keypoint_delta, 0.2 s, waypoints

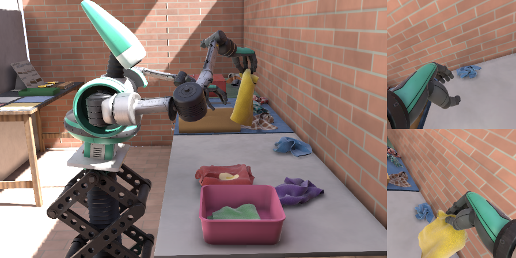R 210 192 1541, 34 90 26, 71 -43 56, 1, tips 15 36 125, 22 52 126, 1 52 126, -12 44 120, -27 49 109. L 114 380 1811, 45 86 -23, -89 40 -23, 50, tips 15 -14 124, 21 -80 125, 4 -80 125, -12 -80 121, -28 -82 110. Base. Camera 600, -1 27 96, 100 2 0

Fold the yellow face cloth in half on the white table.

R500500499504498503497502498t504540480i496475488m504487493r500499499l500500500 L500500500496502499504498501t500500500i500500500m500500500r500500500l500500500 B500500500
